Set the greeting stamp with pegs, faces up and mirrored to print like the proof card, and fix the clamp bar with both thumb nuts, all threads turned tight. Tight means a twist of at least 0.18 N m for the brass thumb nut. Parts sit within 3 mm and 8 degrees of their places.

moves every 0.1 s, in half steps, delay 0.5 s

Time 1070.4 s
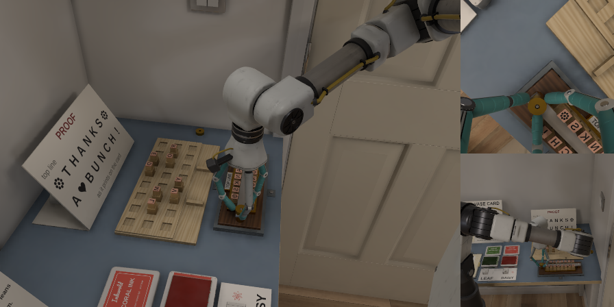C540 R512659394500600499484501599023t500483700i515509699m482510700e592558427

Rt500512496
R500496497500502500500i483490493
R500496497500510500500
R500496497500518500500
R500496497500524500500
R500496497500524500500
R502496496500524500500
R502496496500526500500t500514496i480491493m518488493e504494502
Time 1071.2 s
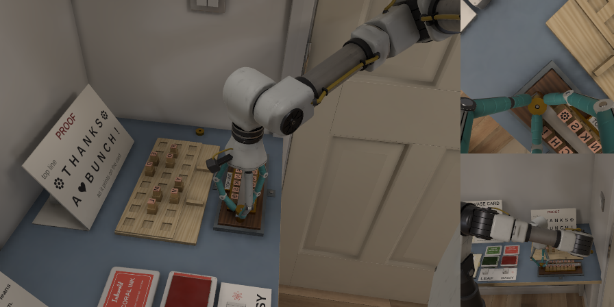C540 R512659394500600499485501599020t500485698i513508699m484509699e592558427

R500496497501526502500t500516495i476490491m520486492
R500496497500526500500t500513496i478492492m516487493
R500496497500524500500t500515495i474491490m518485492
R500496497500524500500t500517494i472490489m520484491
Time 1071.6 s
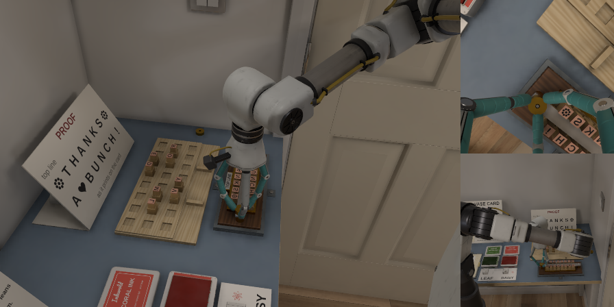C540 R512659394500600499500501600020t500485698i515507699m486509699e592559427

R500496497500524500500t500518494i470490488m521483490
R500496497500526500500
R500496497500526500500m520482490
R500496497500526500500i470491488
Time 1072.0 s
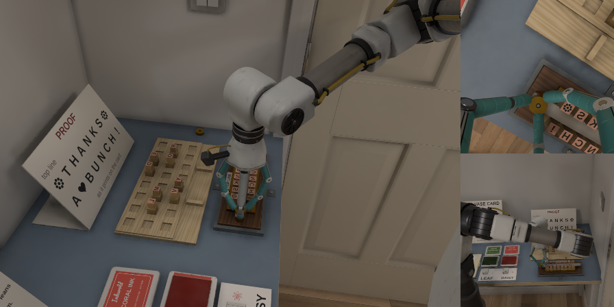C540 R512659394500600499513501599019t500485698i516506699m487510699e592559427

R500496497502526499500
R502496499502526499500
R500498500500526500500i469493488m519482490
R500496500501522502500
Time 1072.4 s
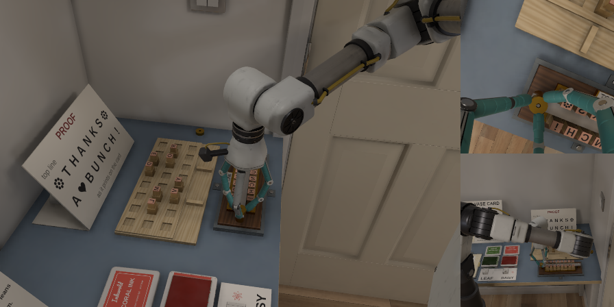C540 R512659394500600499530501595019t500485698i516506699m488510699e593559427

R502496499i468495488m518480490
hold
R502496496500502500500t501517494i469497488m520478489
hold
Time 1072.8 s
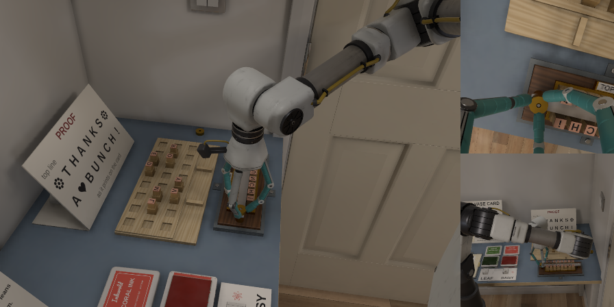C540 R512659394500600499542500591019t500485698i517505699m488510699e593560426

Rt501517494i468498488m520477489
Rt500510497i482496494m513487495
Rt500502499i497500499m502498499
Rt500499500i501500500m499500500
Rt500499500i501501500m498500500
